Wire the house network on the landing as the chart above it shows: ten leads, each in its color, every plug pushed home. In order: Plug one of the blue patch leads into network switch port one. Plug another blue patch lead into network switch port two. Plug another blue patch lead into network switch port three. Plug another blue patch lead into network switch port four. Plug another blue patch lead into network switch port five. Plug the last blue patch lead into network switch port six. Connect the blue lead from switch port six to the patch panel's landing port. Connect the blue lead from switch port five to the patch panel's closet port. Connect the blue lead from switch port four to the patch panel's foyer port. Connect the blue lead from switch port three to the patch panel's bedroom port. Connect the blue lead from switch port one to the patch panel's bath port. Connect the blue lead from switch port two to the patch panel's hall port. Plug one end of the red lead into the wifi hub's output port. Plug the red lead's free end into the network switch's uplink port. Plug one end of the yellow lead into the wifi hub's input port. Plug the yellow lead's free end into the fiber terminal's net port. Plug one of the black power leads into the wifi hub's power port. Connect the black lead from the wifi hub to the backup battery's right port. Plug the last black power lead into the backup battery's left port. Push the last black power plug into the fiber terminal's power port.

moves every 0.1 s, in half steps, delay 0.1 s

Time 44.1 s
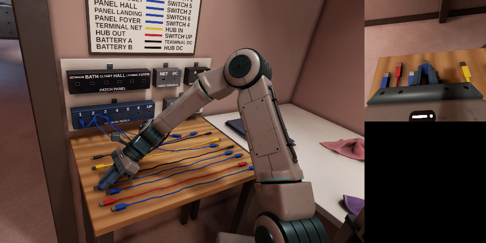C527 R451637393439571464449501586014e544534393

R517438512501522498500
R517428525501534498500
R514438547501544496500
R508458564501552496500
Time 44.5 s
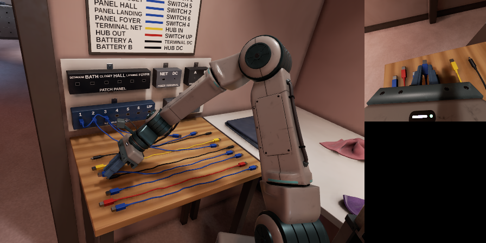C527 R454624397434571477467500594014e550524383

R502474577501556496500
R500480582502558494500
R498482586501558496500
R498484586501558496500
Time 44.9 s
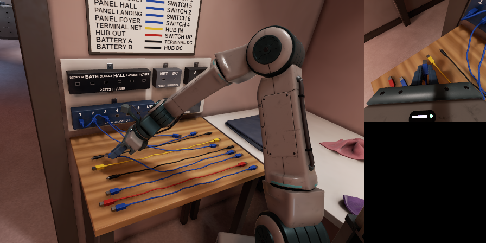C527 R454618413433574505507500600014e551519375

R499482590501558498500
R499482590500556500500
R498482592502558501500
R500482595503558503500
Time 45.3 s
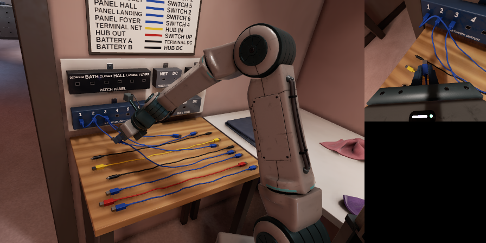C527 R454615432441574531547501588014e543517368

R496482594505556504500
R496488594506552502500
R486496584506542502500
R481506574504532501500
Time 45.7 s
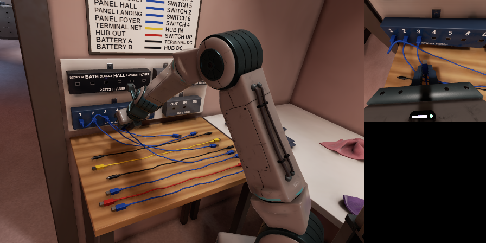C527 R453611451455572553577501564014e524521360

R480516565504524499500
R476518551503516499500
R483514532502510501500
R492508518
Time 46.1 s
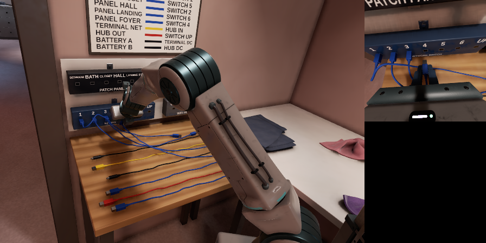C527 R449614464464571561586500551014e507532358

R497504508500502500500
hold
hold
hold
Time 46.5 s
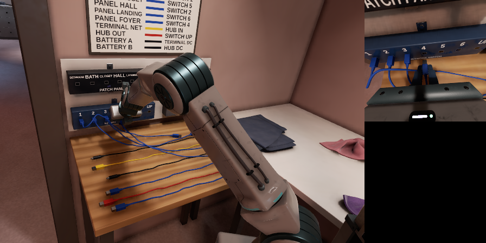C527 R448615465465571561587500549014e504535358

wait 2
R499496502
R498494506499500497500
R497492508
R496492507499500497500
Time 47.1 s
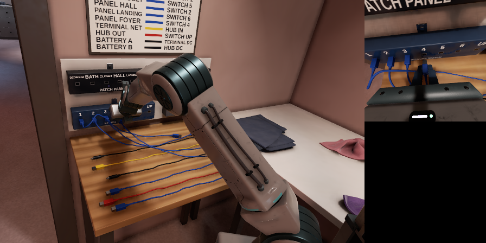C527 R448614466466572561587500550014e504535358

R495494509
R495496509
R496498511498500499500
R496498511
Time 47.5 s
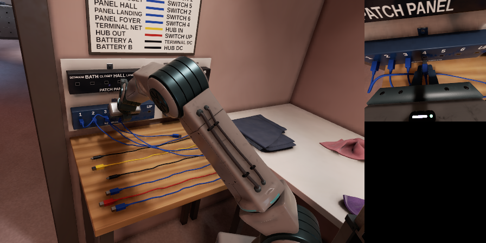C527 R447613468466572560587499550014e502537359

R494502511
R492502510
R494500511
R494500511
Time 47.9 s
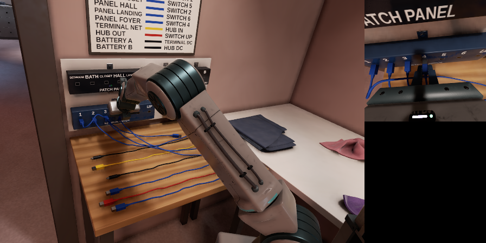C527 R446613470466573560587499550014e501539360

R492500510
R490500511
R492500512502500501500
R490500516
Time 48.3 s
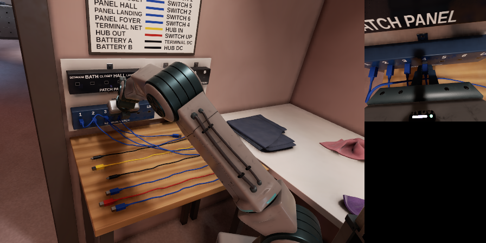C527 R445613471467573559587499550014e500541361

R490500518
R487500521
R487500519
R486500523
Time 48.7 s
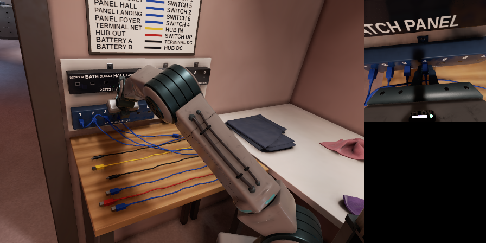C527 R444613472467574559587499550014e499542363

R497504503500500500500
R497502503503500503500
hold
hold
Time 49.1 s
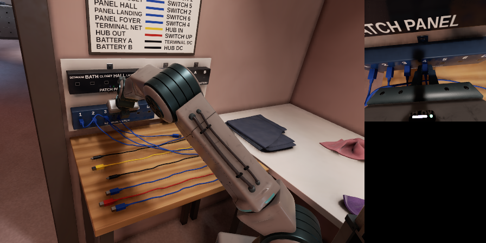C527 R444613472467573560587499550014e499542362

R496502505500500500500
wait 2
R497500503502500501500
R497500501
hold
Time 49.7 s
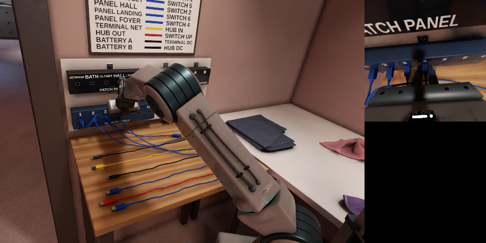C527 R444613472467573559587499550014e500542362

hold
R497500501502500501510
hold
hold
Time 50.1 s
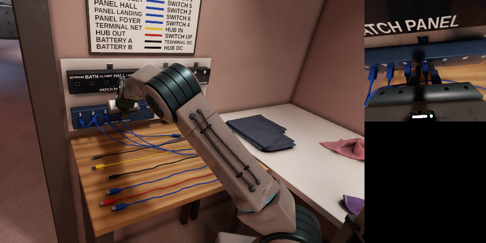C527 R444613473467573560587499550024e500541362

hold
R504494495
R510480482501500503500
R518468464503496505500
R526464441503488505500
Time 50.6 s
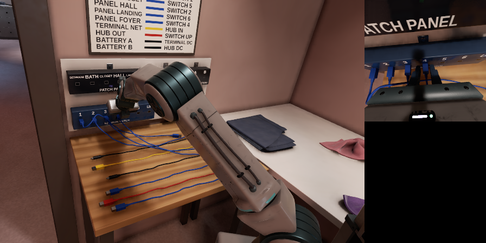C527 R445612471466572561587499550024e501539361

R531474426501476503500
R529496413500460500500e607426507
R527516408498450499500e614440524
R526522403498446499500e611456533
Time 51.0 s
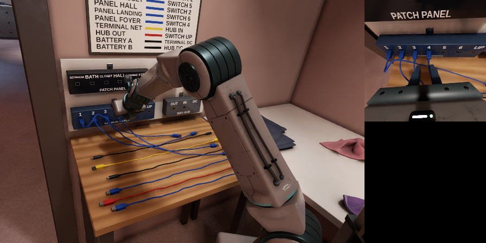C527 R451607456455570555577500564024e518524358

R526520403498446499500e602468530
R528522400498444499500
R527524395498440499500
R528524393498440499500
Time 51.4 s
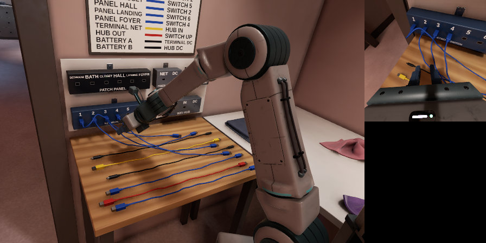C527 R456612436438571534547500588024e539517364

R528526393498440499500
R528528393498440499500
R526526397498440499500
R521528408498446499500
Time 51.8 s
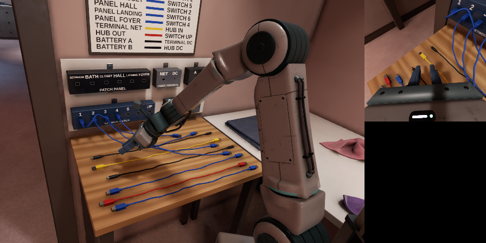C527 R462617413430572505506499600024e545514363

R514532422498452499500
R503538435497458501500
R495540447497462501500
R488544460497466501500
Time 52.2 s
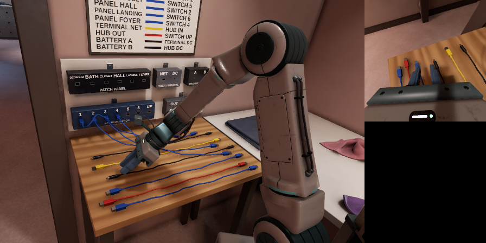C527 R465623396433572480471500596024e545516366

R482544471499470504500
R485532482499480504500
R490518492499490502500
R497506497
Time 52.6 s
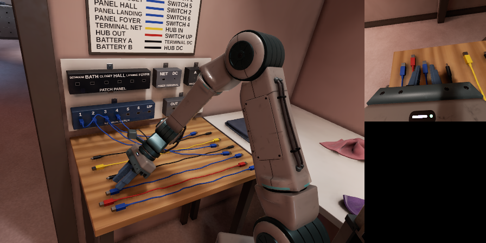C527 R462632390438570466452500588024e539521374

R498502499
hold
hold
R498508499499498497500
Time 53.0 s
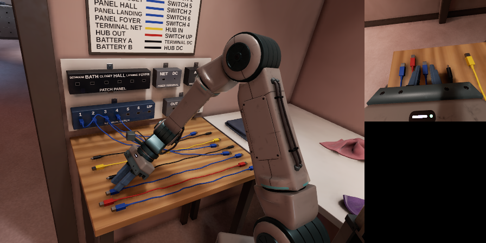C527 R462633389438570465451500587024e539522375

R496514499499496497500
R494516498
R496514499
R498512499
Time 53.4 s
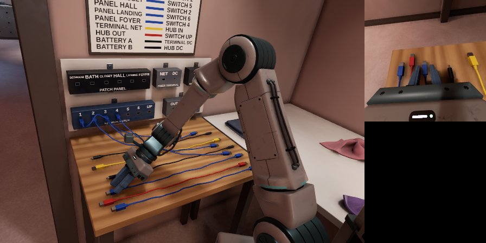C527 R461635389439570463449501586024e537524376

R500512500
hold
R500504500500500500476
hold
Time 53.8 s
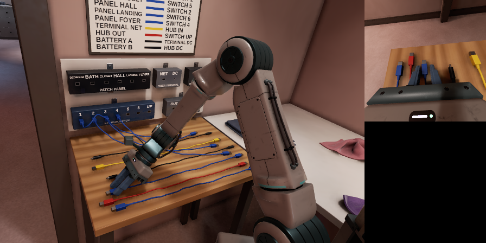C527 R461637389439570463449501586024e537525378

hold
hold
R502500501
R506482500501506498500
R514460503501512498500
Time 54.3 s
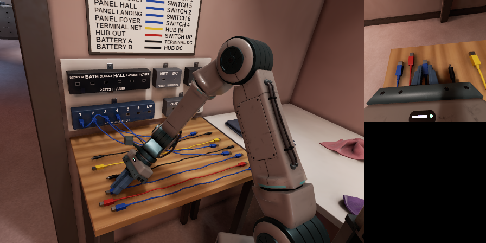C527 R461637389439571463449501586014e537525378

R520434515502524501500
R524426536501536498500
R523438565501548496500
R519460587501554496500
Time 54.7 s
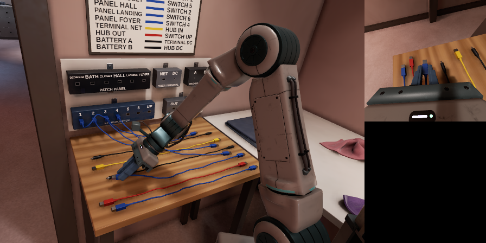C527 R465624394434572477468501595014e543517367

R516476603499558496500
R515482606499560496500
R513484610501560496500
R515484613501560496500
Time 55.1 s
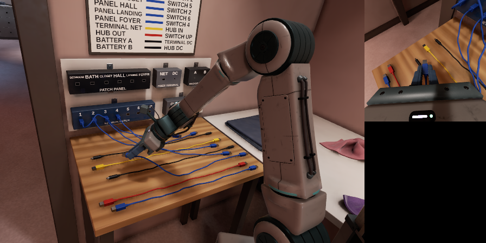C527 R469618416433574506510501599014e547514363

R518482616501560498500
R519482618502560501500
R518482622503560503500
R513484623505560504500
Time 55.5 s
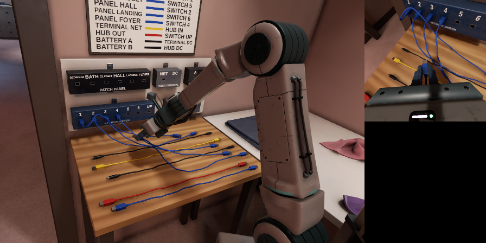C527 R472615440442574534551501586014e545515364

R502488613505554504500
R486494599504548501500
R463500578504538501500
R447506558504528501500
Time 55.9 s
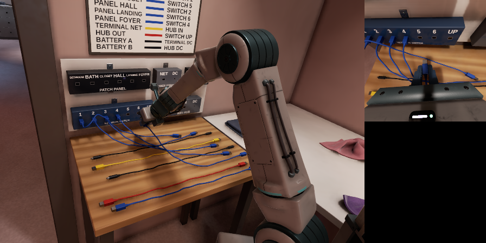C527 R472613463457572555579501561014e533520366

R442512540504518501500
R442512527503512499500
R459508516
R475504506500504500500
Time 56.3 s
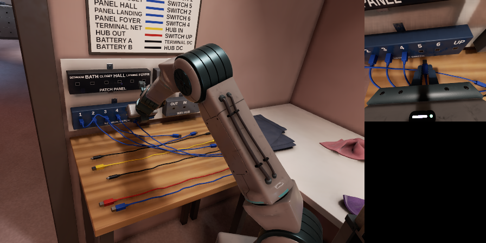C527 R460615471464571561586500551014e513530364

hold
hold
hold
hold
hold
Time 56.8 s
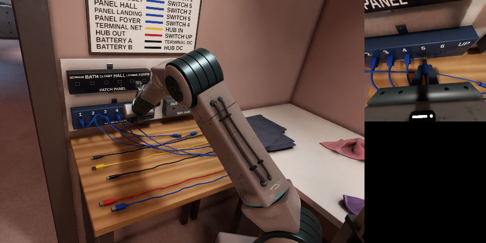C527 R459615471465571561587501549014e509533363

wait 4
R497500501
R497496503501500498500
R497494508
R497492508499500497500
R497492509499500497500
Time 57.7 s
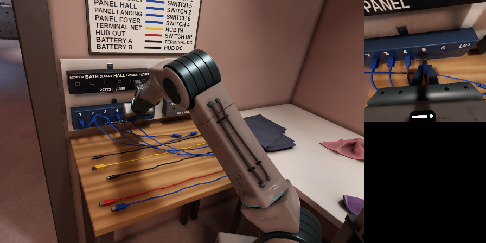C527 R458614472465571561587500550014e508534363

R493494508
R495496509501500498500
R495500509
R494502511
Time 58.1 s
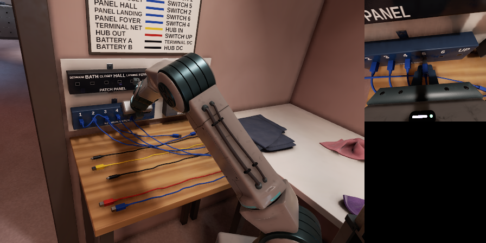C527 R457613474467572561587499550014e506536363

R494500511
R494500511
R494500511
R494500511
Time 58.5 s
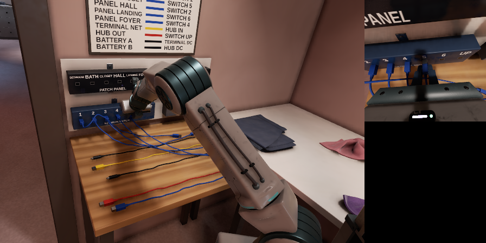C527 R456613476467572561587499549014e504538364

R492500512
R492500512
R490500516
R490500518
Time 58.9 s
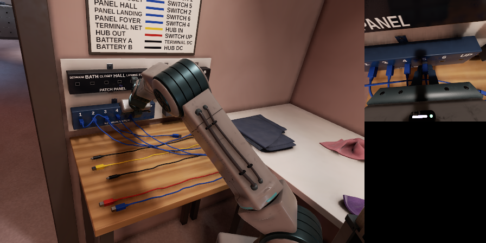C527 R455613477467573560587499549014e503539365

R487500521
R489500520
R486500523
R497504503500500500500
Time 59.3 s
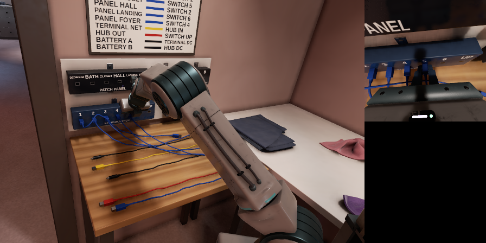C527 R455613478467574559587498550014e502541366

R497502503504500501500
hold
hold
hold
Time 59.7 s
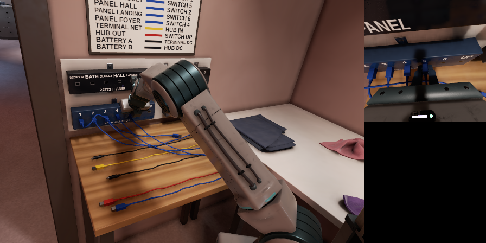C527 R455613478467573560587498549014e503540366

hold
R497500503501500503500
R499500502
hold
hold
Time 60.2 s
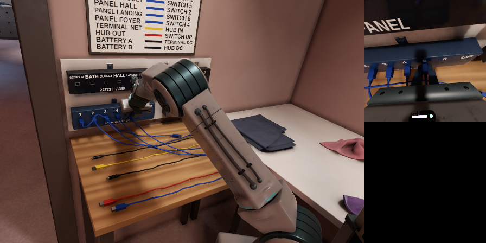C527 R455613478467572560587499550014e503540366

R499500502500500500510
hold
hold
hold
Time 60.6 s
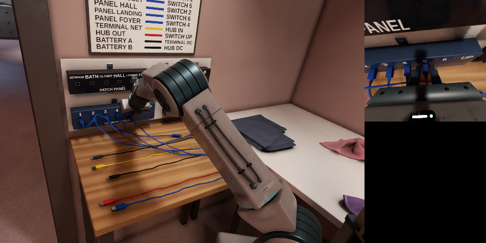C527 R455613478467572560587499550024e503540366

R501496496
R508484484
R515470467501498503500
R526466441501488503500
